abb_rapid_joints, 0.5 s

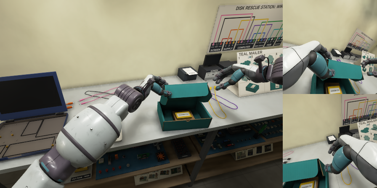R joints 119 63 -70 127 52 -70 108, 750 -171 218, 35 54 -76, 88 -47 7, 49, tips 21 23 153, 30 93 155, 6 93 154. L joints 104 60 -62 115 73 -31 74, 778 95 206, 9 -86 -51, -99 -1 -16, 41, tips 22 -28 153, 30 -89 155, 6 -89 155. Torso joints 287. Base. Camera 249 325 586, 80 -16 -58, -21 -98 -2
T_ROB_R: MoveAbsJ [119.4,62.7,-69.6,126.7,51.7,-70.1,107.8], vmax, fine, tool0;
T_ROB_R: g_MoveTo 48.9;
T_ROB_R: Set_thumb [21.5,23.4,153.3];
T_ROB_R: Set_index [29.7,92.9,154.9];
T_ROB_R: Set_middle [5.8,92.6,154.1];
T_ROB_L: MoveAbsJ [104.3,60.1,-62.3,114.8,73.3,-31.0,74.1], vmax, fine, tool0;
T_ROB_L: g_MoveTo 41.0;
T_ROB_L: Set_thumb [21.8,-27.5,153.5];
T_ROB_L: Set_index [29.8,-88.7,154.8];
T_ROB_L: Set_middle [5.6,-89.1,154.8];
Set_torso [287.1];
Set_base [0.0,0.0,0.0];

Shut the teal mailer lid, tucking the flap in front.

T_ROB_R: MoveAbsJ [107.5,64.8,-69.8,127.9,35.3,-57.7,126.5], vmax, fine, tool0;
T_ROB_R: Set_thumb [21.1,23.8,152.9];
T_ROB_R: Set_index [29.6,92.8,154.5];
T_ROB_R: Set_middle [5.8,91.8,154.1];
T_ROB_L: MoveAbsJ [104.3,60.1,-62.2,114.9,73.0,-31.1,74.4], vmax, fine, tool0;
T_ROB_L: g_MoveTo 26.0;
T_ROB_L: Set_thumb [21.8,-30.4,153.2];
T_ROB_L: Set_index [29.6,-89.0,154.7];
T_ROB_L: Set_middle [5.6,-84.9,152.8];
Set_torso [286.0];
